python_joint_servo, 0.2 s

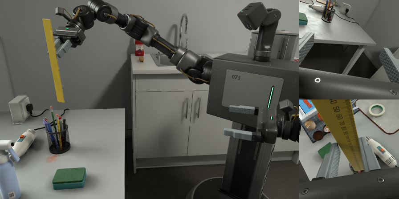R joints -25 122 39 72 -47 29 99, 634 -561 382, 79 21 -57, 27 -96 2, 33. L joints 55 41 -39 140 -41 -10 -76, 420 28 226, 24 -97 -7, -95 -25 21, 110. Torso joints 527. Camera 1045 213 528, -72 -58 -37, -63 77 2
right.servo_j([-0.432, 2.137, 0.683, 1.250, -0.824, 0.514, 1.729])
right.gripper.move(0.033)
left.servo_j([0.953, 0.710, -0.675, 2.445, -0.712, -0.183, -1.325])
left.gripper.move(0.110)
torso.move(0.527)

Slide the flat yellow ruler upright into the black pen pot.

right.servo_j([-0.433, 2.084, 0.710, 1.298, -0.781, 0.468, 1.750])
right.gripper.move(0.000)
left.servo_j([0.951, 0.711, -0.674, 2.445, -0.711, -0.182, -1.326])
